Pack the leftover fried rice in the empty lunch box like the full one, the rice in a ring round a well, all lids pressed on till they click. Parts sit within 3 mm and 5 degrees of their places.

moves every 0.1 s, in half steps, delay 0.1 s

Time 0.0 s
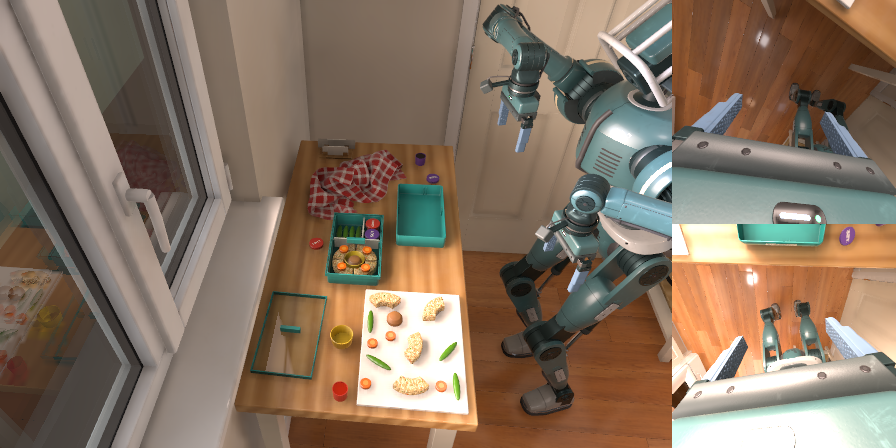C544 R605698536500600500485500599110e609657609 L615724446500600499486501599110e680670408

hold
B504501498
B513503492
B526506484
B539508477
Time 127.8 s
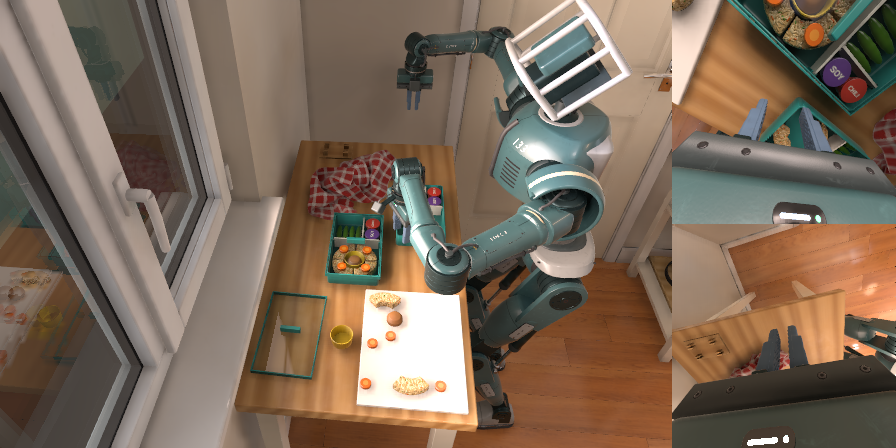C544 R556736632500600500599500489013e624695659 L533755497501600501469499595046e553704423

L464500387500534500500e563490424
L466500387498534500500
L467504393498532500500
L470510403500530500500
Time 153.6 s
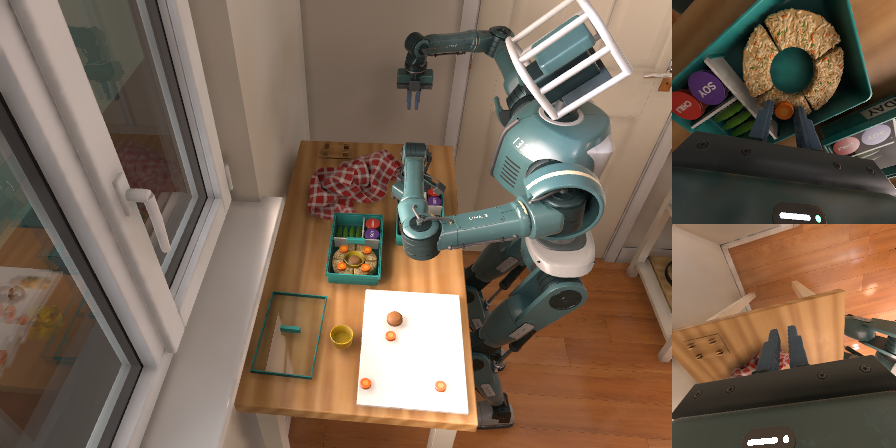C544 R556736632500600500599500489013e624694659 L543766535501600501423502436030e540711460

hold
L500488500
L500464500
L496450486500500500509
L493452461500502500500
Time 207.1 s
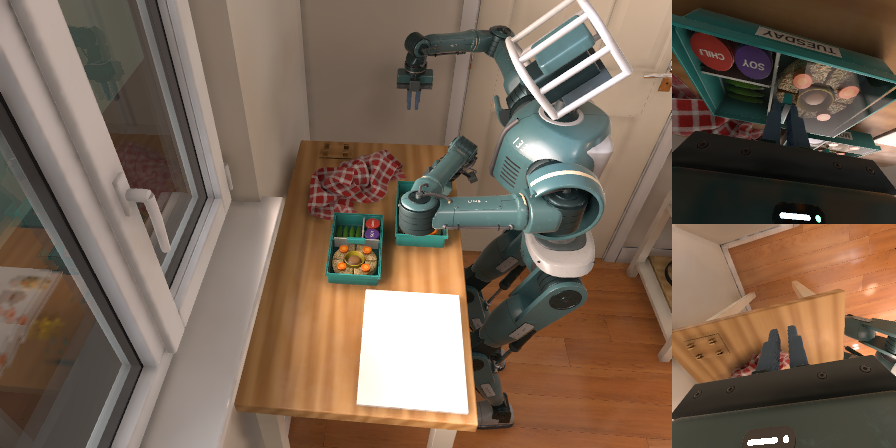C544 R556736632500600500599500489013e624694659 L551759537457590505491501400009e539702470

L500504500
hold
L500500500
hold
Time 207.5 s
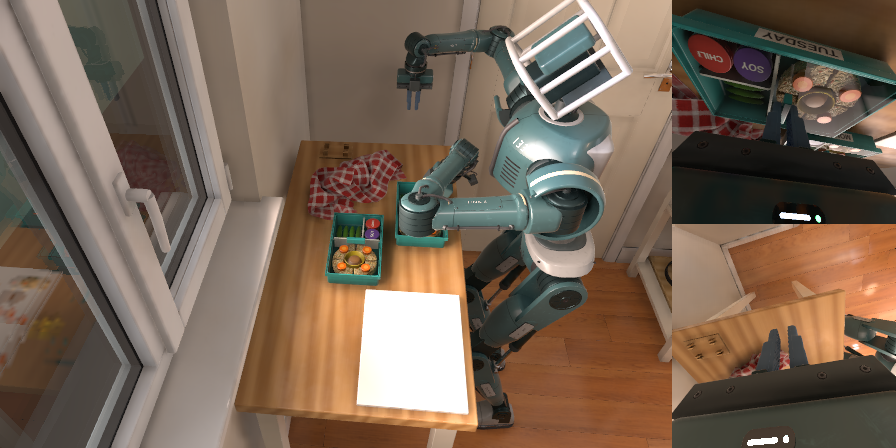C544 R556736632500600500599500489013e624694659 L551760537457590505491502400009e539702470

hold
L498508500
L496516502
L494522503
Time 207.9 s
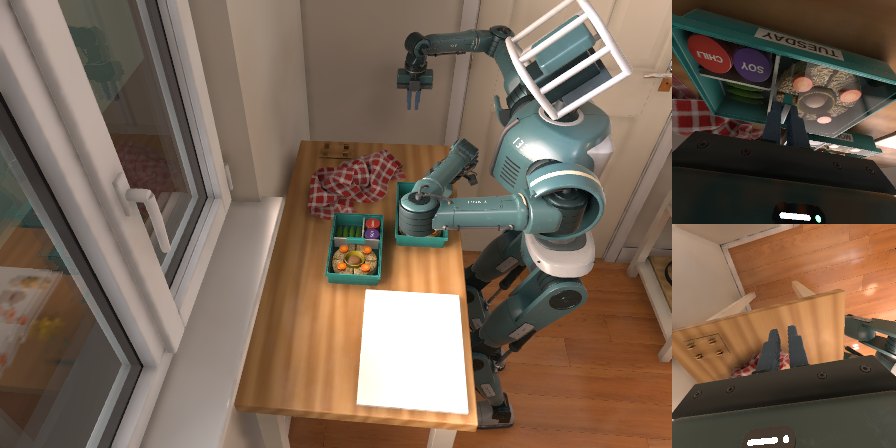C544 R556736632500600500599500489013e624694659 L551760537457590505491501400009e539703470

L494526503
L494530501
L494532501
hold
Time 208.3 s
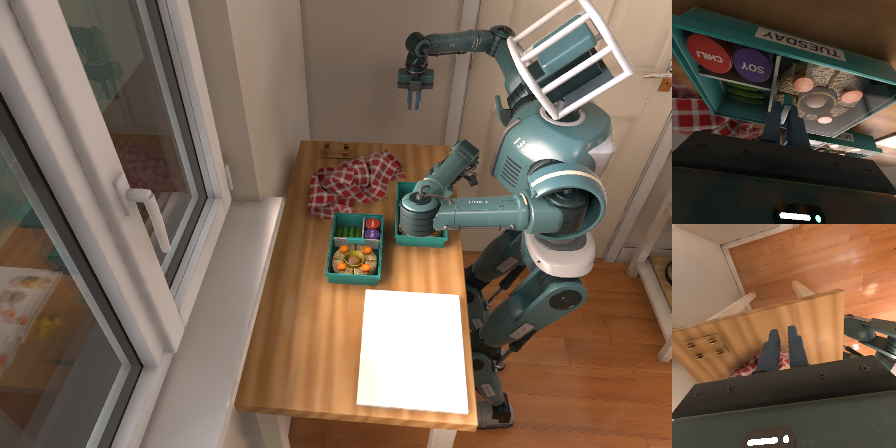C544 R557736632500600500599500489013e624694659 L551760537456590505491502400010e539703471

hold
L496518502
L498508500
L500502500
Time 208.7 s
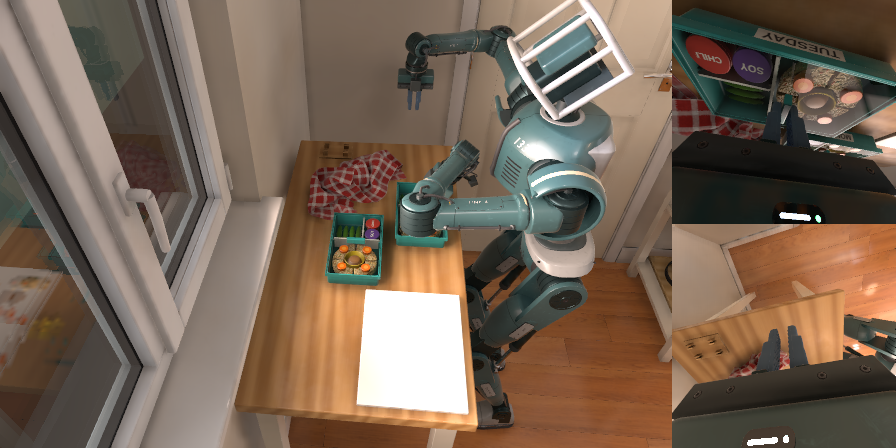C544 R557736632500600500599500489013e624694659 L551760537456590505491501400009e539703471

L500498500
L500496502
hold
hold
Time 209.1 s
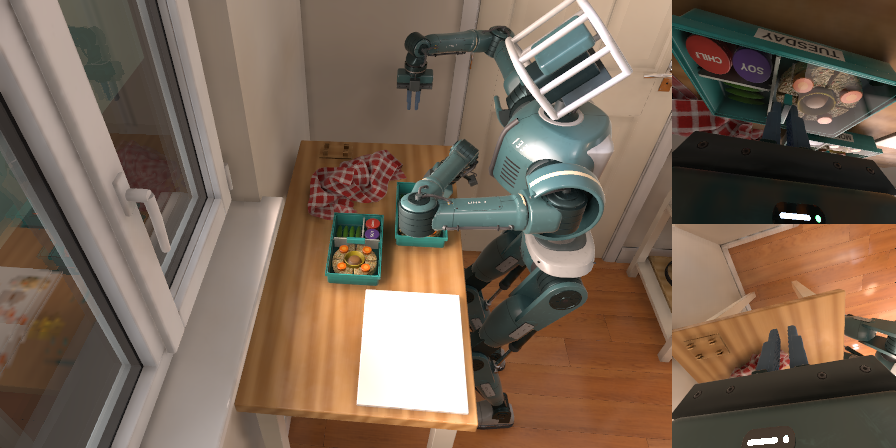C544 R556736632500600500599500489013e624694659 L551760537457590505491501400009e539703470

hold
hold
L500500500
L500502500500500500510
